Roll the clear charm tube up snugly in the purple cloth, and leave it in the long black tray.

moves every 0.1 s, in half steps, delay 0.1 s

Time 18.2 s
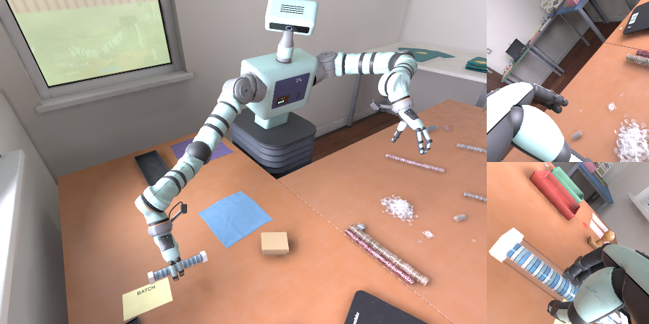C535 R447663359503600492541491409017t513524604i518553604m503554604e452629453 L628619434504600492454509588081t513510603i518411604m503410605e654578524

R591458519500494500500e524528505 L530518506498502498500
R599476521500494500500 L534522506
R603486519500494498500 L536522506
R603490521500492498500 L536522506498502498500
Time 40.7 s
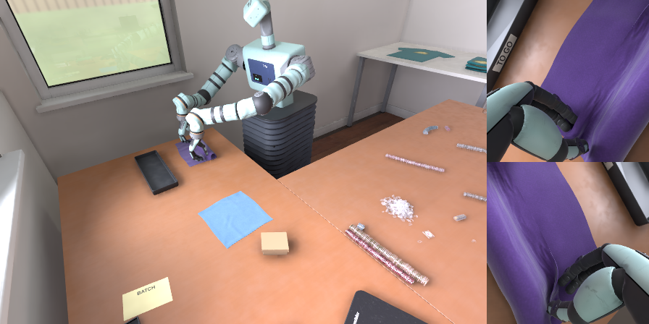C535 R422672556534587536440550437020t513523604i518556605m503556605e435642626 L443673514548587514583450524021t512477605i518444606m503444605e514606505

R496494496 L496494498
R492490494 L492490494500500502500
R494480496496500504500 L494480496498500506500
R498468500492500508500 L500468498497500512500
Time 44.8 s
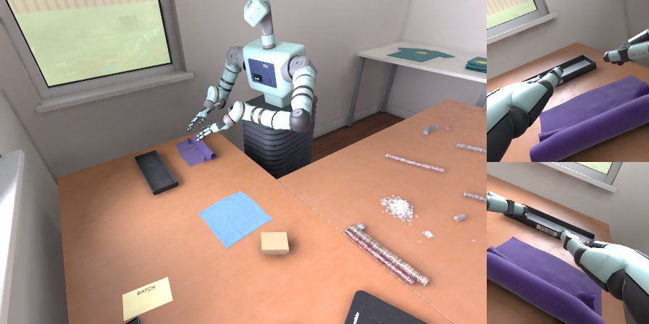C535 R441659555510589455412486454024t554581566i522614588m504622592e454661651 L454659534464588530581514556025t546413562i522380581m503371586e550620492

Rt495503499i501505495m500506495
R506506502498502502500t498501500m500504496 L504506506500500502500
R516524503496502504500 L509524514498502504500
R526542505494504504500 L513542519496504508500
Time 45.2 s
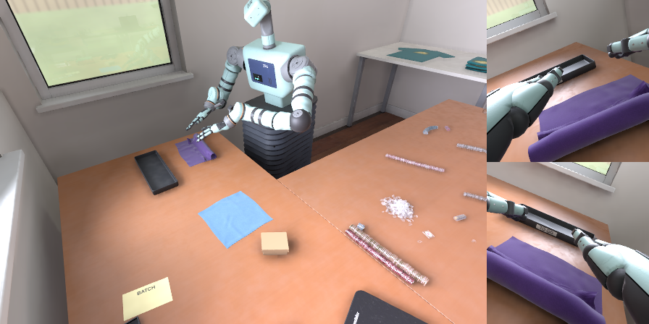C535 R442661555509588454412485455024t547587562i523620582m504628587e454661652 L454661534463588530581515556025t546413562i522380581m503371586e551620492

R532556506490506507500m500499500 L515558523497506512500e523548519
R532558506490506509500m500503497 L517558523497506512500
R528548507494504506500 L515550519498506508500
R516538503496502504500 L507538512
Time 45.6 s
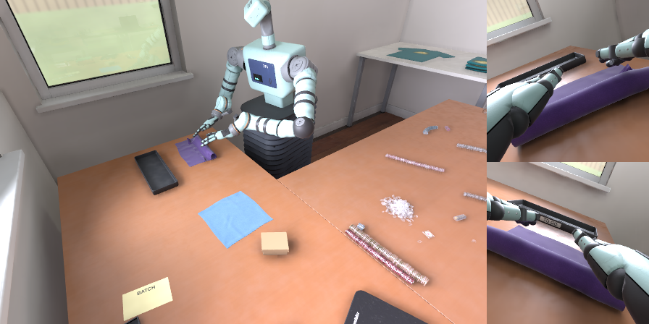C535 R448673556502586449411478459023t547587562i523620582m504626589e461664659 L458673539458586529582522552025t546413562i522380581m503371586e556630496

R500530500m500500499 L498530502500500502500
R484520493m500500499e482492499 L483520491498500502500
R469514484498500500500m498500500e471490489 L469514484498500502500
R459514478e471490483 L459510478500500502500
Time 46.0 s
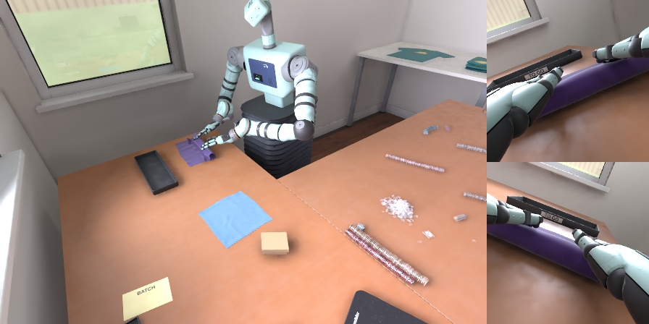C535 R447678555500585447412475460025t547587562i523620582m507630585e461663661 L455679538456585529582525551025t546413562i522380581m505369583e557635499

R455514476500500500500m496497503e471490481 L457510476m498503503
R455512476m496497503e471490479 L457510476500500502500m498503504
R457510476498502498500m496497503e473490479 L459508478m498503503
R463504480m496496503 L465500482
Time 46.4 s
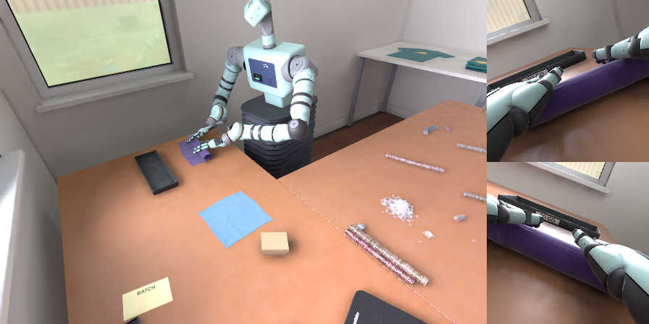C535 R437680550498584447412473460025t547587562i523620582m506629586e455661657 L446681533455584528582527550025t546413562i522380581m505370584e550634500

R473480485498500498500m496500498 L473476485502498502500m498503504
R498462498500500498500m497500498 L498460498502498500500
R529454517502500496500m500504495 L529452517502500498500m500499500e511472481
R543460526502500496500m502503496 L543460524502500496500
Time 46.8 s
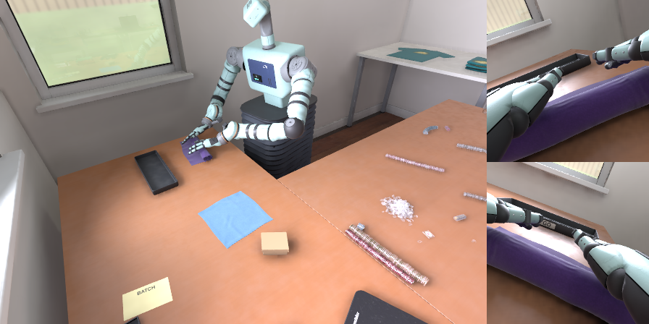C535 R434676548499584447412474461023t547587562i523620582m501625590e452660654 L443676532455584529582526551024t546413562i522380581m503373588e547632499

R541472522502500498500 L539474522502500496500m501499498
R527486513502500498500m502503496 L527486517m501498498
R510494505e498500500
Lm500499498
